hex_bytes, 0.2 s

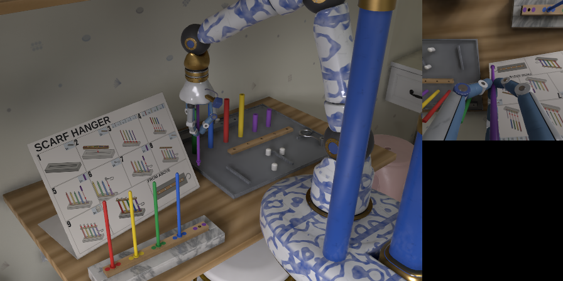R -34 617 1149, 1 100 2, -99 1 -10, 3, tips 0 -9 146, 9 5 147, -7 4 146. Base. Camera 834, 0 49 87, 100 0 0

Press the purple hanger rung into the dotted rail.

A64829818800800800FF9800800800800800800800800800800800800
